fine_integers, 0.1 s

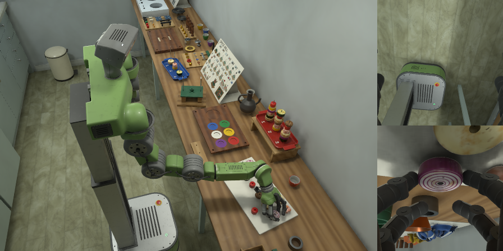R 642 -461 897, 25 -52 -82, 90 43 0, 43, tips 18 -29 146, 18 30 147, -18 22 145, -18 -22 145. L 96 750 1008, 0 0 -100, 100 10 0, 126, tips 18 74 147, 18 -74 147, -18 -74 147, -18 74 147. Base. Camera 61 -958 2141, 20 68 -71, 96 -28 0
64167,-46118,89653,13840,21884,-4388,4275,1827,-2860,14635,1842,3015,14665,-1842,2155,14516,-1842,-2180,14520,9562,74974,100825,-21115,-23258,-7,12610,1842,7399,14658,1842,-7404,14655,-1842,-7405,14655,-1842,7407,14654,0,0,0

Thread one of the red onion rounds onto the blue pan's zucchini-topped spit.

63893,-43923,93096,13129,22247,-4182,2820,1826,-2371,14539,1842,2279,14549,-1842,2130,14529,-1842,-2154,14533,9527,74996,100820,-21114,-23256,-10,12610,1842,7401,14657,1842,-7409,14653,-1842,-7409,14653,-1842,7409,14653,4,0,-1
